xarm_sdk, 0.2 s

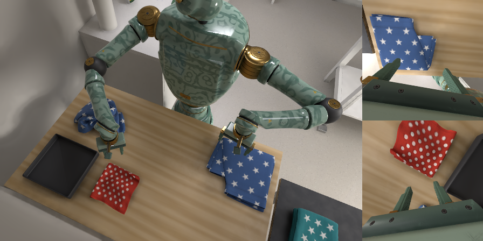R 566 -142 118, 14 1 -99, 73 -68 9, 55. L 320 311 226, -1 0 -100, -8 -100 0, 109. Base. Camera 786 263 1090, -46 -20 -86, -47 88 5
right.set_servo_cartesian([566.0, -142.3, 118.3, 174.7, -5.9, 47.4])
right.set_gripper_position(422)
left.set_servo_cartesian([320.4, 311.2, 226.0, 179.9, 0.4, -4.9])
left.set_gripper_position(841)
base.move(0.0, 0.0, 0.0)

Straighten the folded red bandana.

right.set_servo_cartesian([569.0, -129.6, 118.3, 174.7, -5.9, 48.9])
left.set_servo_cartesian([320.3, 311.4, 225.9, 179.8, 0.3, -4.8])
base.move(1.0, -0.9, -1.2)
